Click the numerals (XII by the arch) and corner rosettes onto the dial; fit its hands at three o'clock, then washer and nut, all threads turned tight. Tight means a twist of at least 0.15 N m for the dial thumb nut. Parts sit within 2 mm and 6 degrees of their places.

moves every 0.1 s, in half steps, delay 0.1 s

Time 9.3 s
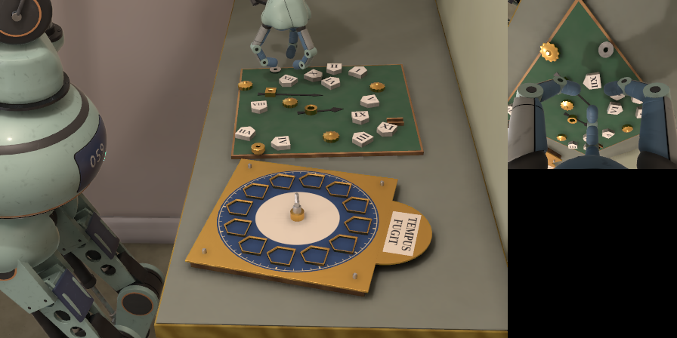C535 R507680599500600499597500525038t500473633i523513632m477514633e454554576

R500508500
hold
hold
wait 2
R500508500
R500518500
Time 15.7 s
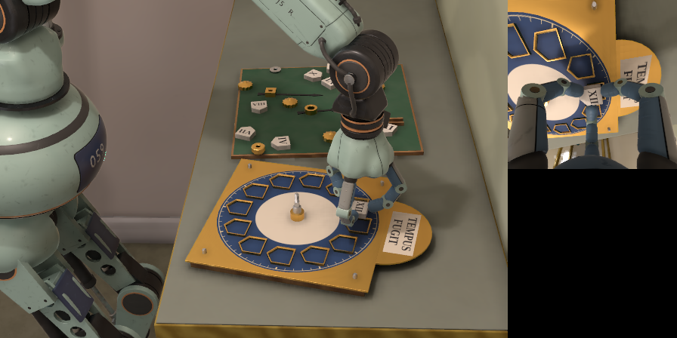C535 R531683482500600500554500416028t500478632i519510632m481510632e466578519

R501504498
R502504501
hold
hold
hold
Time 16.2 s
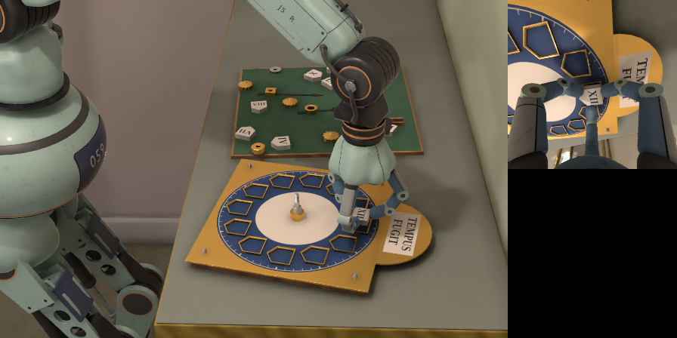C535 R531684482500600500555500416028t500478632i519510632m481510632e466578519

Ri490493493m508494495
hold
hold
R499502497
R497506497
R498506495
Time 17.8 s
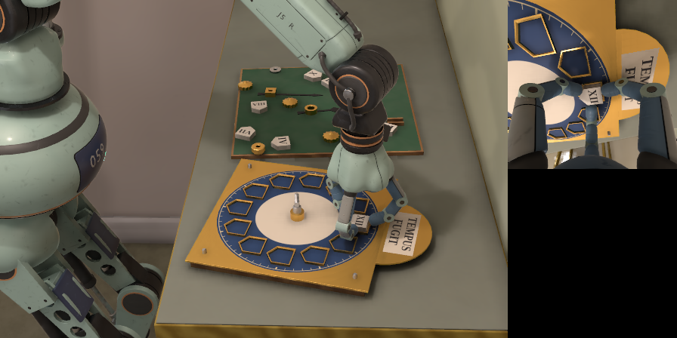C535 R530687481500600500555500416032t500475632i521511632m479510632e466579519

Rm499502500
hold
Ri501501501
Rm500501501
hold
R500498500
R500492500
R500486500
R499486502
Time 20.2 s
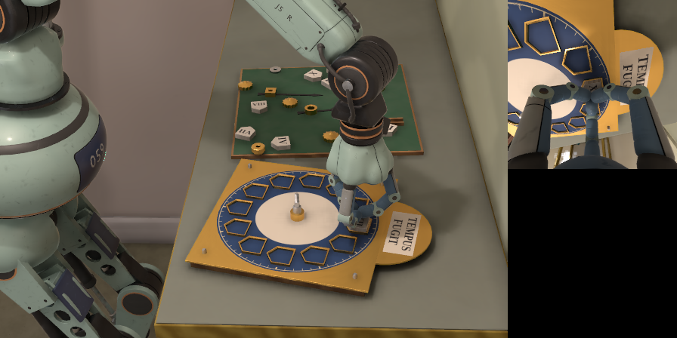C535 R530683481500600500555500416003t500488630i507504630m492504630e466577519

R500510500t500502500i498499499m503499499
R500512500t500500502i503502502m497502502
R500514500i503502502m497502502
R500518500
R500524500i503502502m498501502
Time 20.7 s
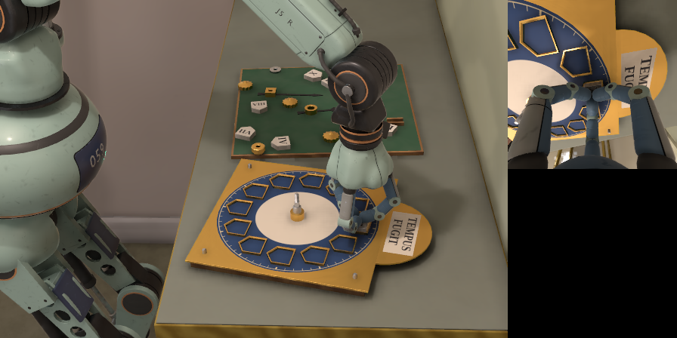C535 R530686481501600499555499416004t500489631i508505630m492505630e466579519

R500532500i503502503m497501503
R500538500t500498504i504502504m497502504
R500542500t500499502i501501502m499500502
R500546500t500501501i497498500m503498500
Rt500504499i494496497m506496497
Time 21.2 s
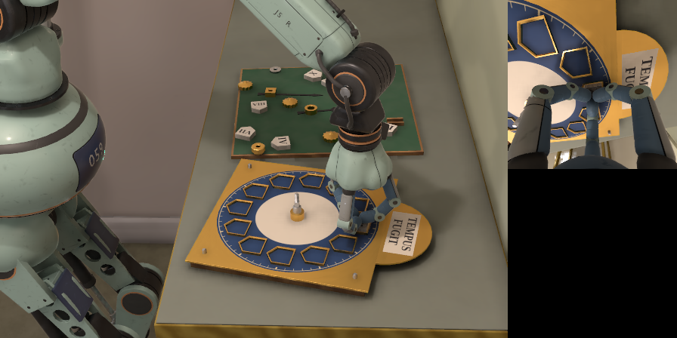C535 R530686481501600499555498416004t500489628i508504628m492505628e467579519

Rt500505500i493496497m507496497
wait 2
R498534499t500503501i494497499m506497499
R498524499t500499503i499500502m501500502
R498512499t500496505i504503505m496503505
R499500502t500489505i510507505m490507505
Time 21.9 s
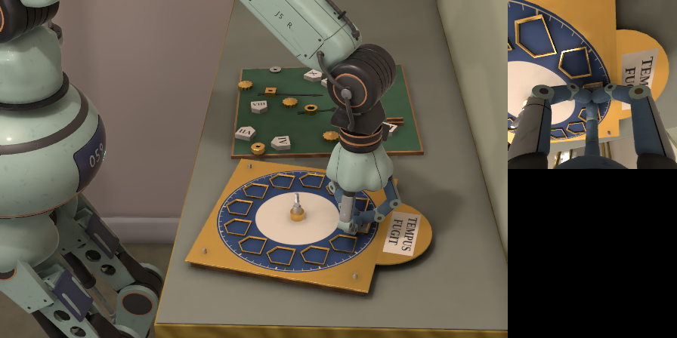C535 R530686481501600499555499416002t500490628i508504628m492504628e466579519

R499486508t500480505i519512505m482511505
R501476518t500478504i520512504m481511504
R504472532500504500500t500489501i510506501m490506501
R505474547500506500500t500500499i501501500m498501500
R506478565500506500500t500504500i497498500m502499500
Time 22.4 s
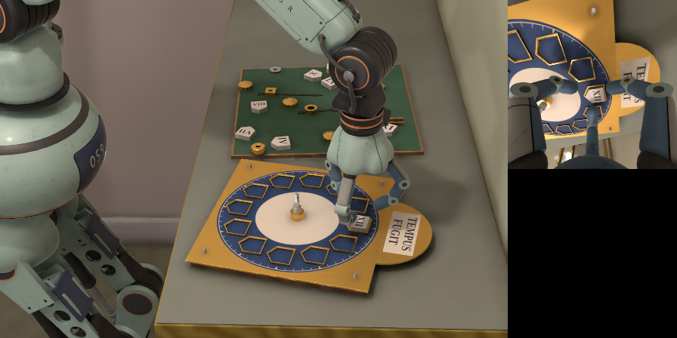C535 R531681488500600500553499415044t500469633i526515633m474515633e465574523

R508482583502508501500
R509486596501510503500t500502500
R511488606499512502500
R512492608500514500500
R512494610502516501500
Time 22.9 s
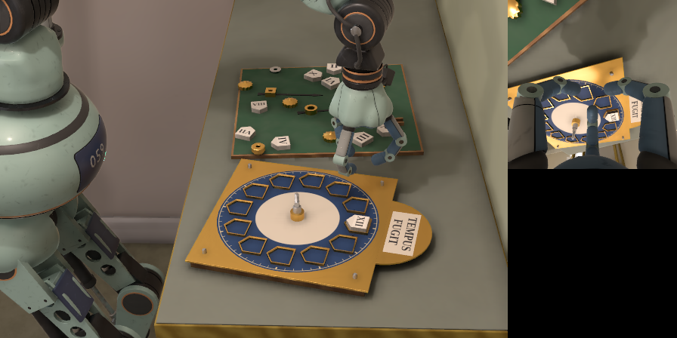C535 R534677514500600499544499410038t500473633i523513633m476514633e465567536

R510496610502518501500
R511498608500518500500
R512500610500518500500
R511502612500520500500
R512504610500520500500
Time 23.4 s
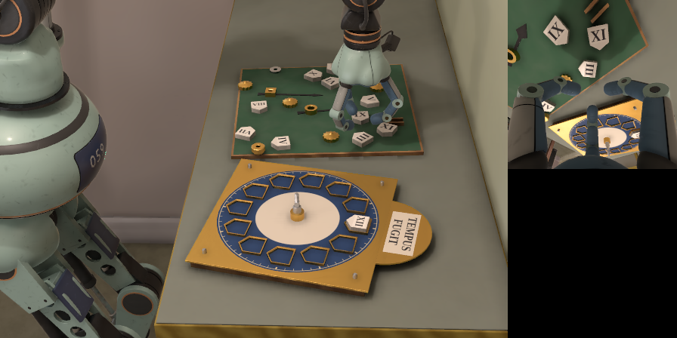C535 R537676544500600499527499404038t500473633i523513633m476514633e466564550

R512506610502518501500
R512506610502518501500
R512506610500518500500
R512508610501516498500
R511510608501514498500
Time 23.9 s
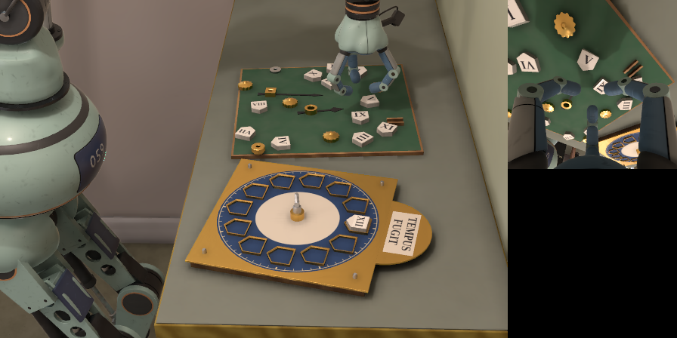C535 R540678574500600499511499401038t500473633i523513633m476514633e468568565

R511508606500514500500
R511508601502512501500
R510508588502508501500
R509508575500506500500
R505508556501506498500
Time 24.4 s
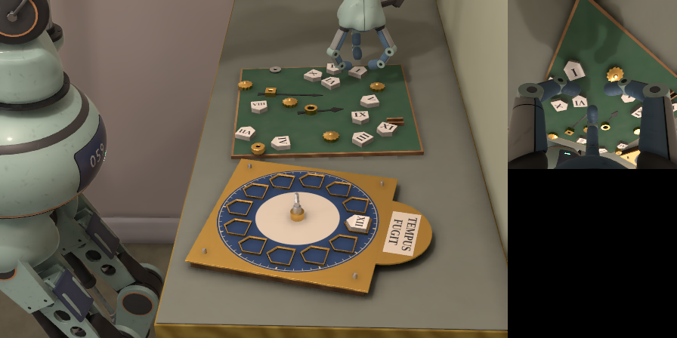C535 R543680600499600499501499400038t500473633i523513633m476514633e471575577

R504506538
R503504520500502500500
R501502509500502500500
R501502503
hold
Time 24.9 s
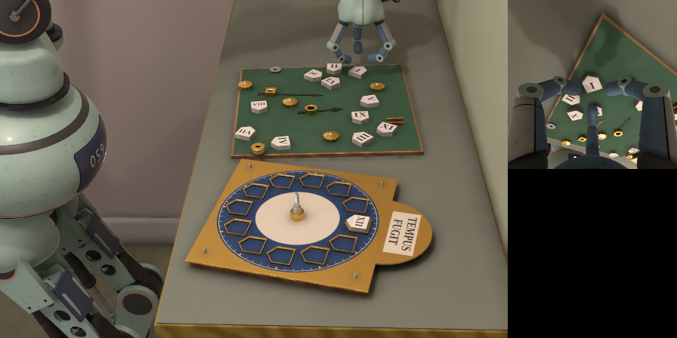C535 R543681605500600500498500400038t500473633i523513633m476514633e471577580

hold
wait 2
R500508500
R497518501
R497524501
R497526501500498500500
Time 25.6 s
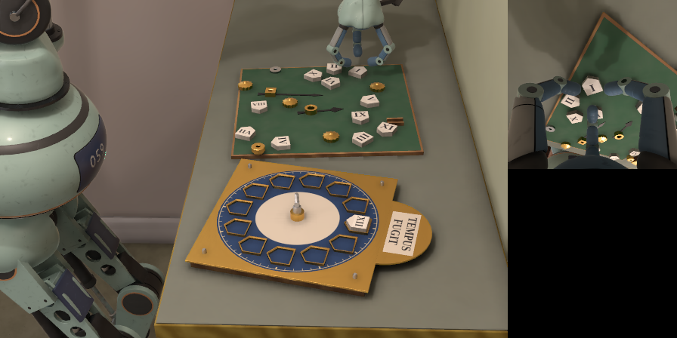C535 R543684606500600500498500400038t500473633i523513633m476514633e472579581

R498526499
R500522500
R500516500
R500510500
hold
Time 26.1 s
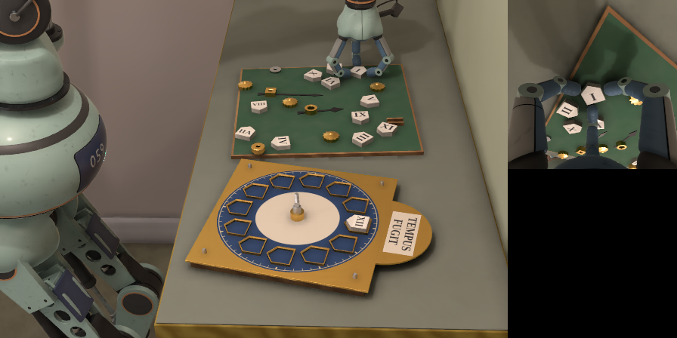C535 R543689606500600500499500400038t500473633i523513633m476514633e473581581

hold
Rt500504500i495497500m505497500
hold
Rt500504500i495497500m505497500
Rt500503500i495497500m505497500
Rt500500499i498499498m502499498
